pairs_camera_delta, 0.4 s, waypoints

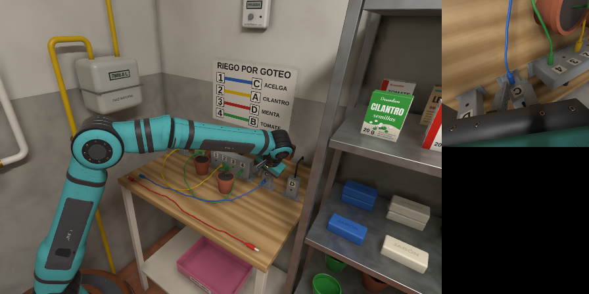R 180 119 1016, -7 57 82, -75 -57 33, 28. Camera 654, 2 -89 -46

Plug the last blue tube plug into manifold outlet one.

position x=-73 y=-79 z=-24 rotation rx=-7.3 ry=-0.4 rz=-2.3 grip=+24
